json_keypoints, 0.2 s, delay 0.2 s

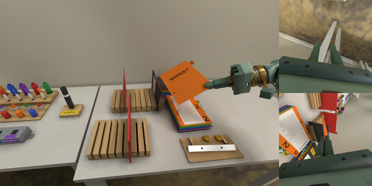R 492 -359 1078, 43 79 -44, -8 51 85, 1. L 294 149 662, 19 -22 -96, 8 97 -21, 28. Base. Head -12 37. Camera 171 -19 1336, 78 -17 -61, -21 -98 0
{"right": {"points": [439.8, -453.3, 1130.5, 492.6, -364.1, 1069.3, 491.0, -353.2, 1087.4]}, "left": {"points": [270.2, 175.5, 776.5, 295.5, 172.4, 656.8, 291.5, 125.1, 667.0]}, "base": [0.0, 0.0, 0.000], "head": [-0.214, 0.649]}

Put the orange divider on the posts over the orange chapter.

{"right": {"points": [415.3, -509.5, 1018.3, 471.0, -408.2, 984.7, 470.4, -403.4, 1004.1]}, "left": {"points": [270.2, 175.6, 776.4, 295.6, 172.5, 656.7, 291.6, 125.2, 666.9]}, "base": [0.0, 0.1, 0.000]}
